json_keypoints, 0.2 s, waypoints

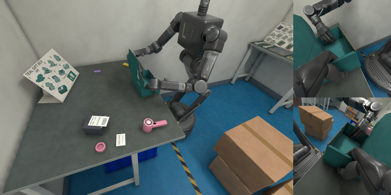R 407 -121 824, -20 3 -98, -8 100 5, 5, tips 17 37 123, 21 56 125, 5 58 123, -12 59 121, -28 58 109. L 383 124 826, -21 -9 -97, -10 99 -7, 4, tips 16 -32 125, 22 -51 126, 4 -52 125, -12 -53 122, -27 -55 109. Base. Camera 735 918 1569, -25 -69 -68, -94 33 2
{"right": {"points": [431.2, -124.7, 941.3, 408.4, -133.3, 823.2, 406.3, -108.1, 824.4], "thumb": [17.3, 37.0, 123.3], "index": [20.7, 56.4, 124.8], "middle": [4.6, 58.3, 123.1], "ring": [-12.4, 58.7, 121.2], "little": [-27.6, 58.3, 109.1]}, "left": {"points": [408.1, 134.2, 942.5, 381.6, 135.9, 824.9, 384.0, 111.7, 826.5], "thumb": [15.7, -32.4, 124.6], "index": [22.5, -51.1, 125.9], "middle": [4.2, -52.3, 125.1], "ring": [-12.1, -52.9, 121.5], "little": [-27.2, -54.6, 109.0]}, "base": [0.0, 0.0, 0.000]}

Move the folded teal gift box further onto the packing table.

{"right": {"points": [469.3, -127.1, 939.2, 445.0, -133.2, 821.4, 443.0, -113.3, 822.5], "thumb": [17.8, 51.7, 117.6], "index": [20.2, 45.9, 121.0], "middle": [4.6, 57.1, 122.9], "ring": [-12.4, 58.0, 121.2], "little": [-27.3, 58.7, 109.1]}, "left": {"points": [451.1, 132.1, 941.5, 424.6, 130.7, 824.1, 427.1, 110.9, 825.4], "thumb": [16.6, -54.4, 116.7], "index": [20.2, -39.0, 120.9], "middle": [4.5, -47.4, 122.6], "ring": [-11.7, -50.0, 120.4], "little": [-27.2, -53.4, 109.4]}, "base": [0.5, -0.6, 0.000]}
